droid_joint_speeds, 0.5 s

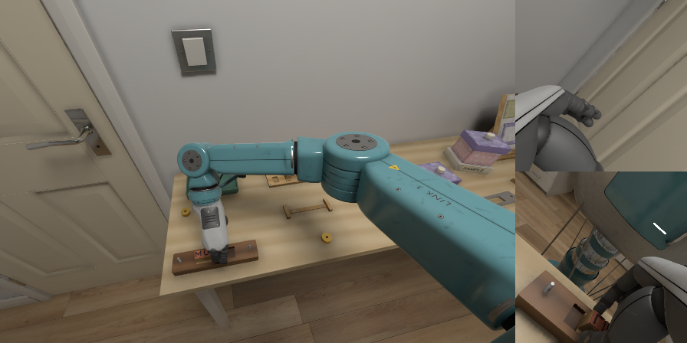R joints 87 0 -94 70 115 -95 -110, 385 24 41, 0 0 -100, -100 1 0, 13, tips 15 27 124, 16 66 125, 7 44 66. L joints 53 101 18 140 63 -99 155, 376 425 544, 99 -7 -10, -6 -99 10, 96, tips 15 12 123, 21 -106 124, 4 -106 125. Torso joints 266. Base. Head -11 44. Camera 165 -16 503, 70 -14 -70, -20 -98 0

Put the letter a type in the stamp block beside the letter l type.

[0.19, 0.11, 0.06, 0.12, 0.18, -0.04, 0.20, 0.84, 0.000, -0.004, 0.000, 0.000, 0.004, 0.000, -0.001, -0.003, 0.010, -0.01, 0.02, 0.01, -0.01, 0.01, 0.01, 0.00, 0.00, 0.000, 0.000, 0.000, 0.000, 0.000, 0.000, 0.000, 0.000, 0.000, -0.003, 0.000, 0.000, 0.000, 0.00, 0.00]
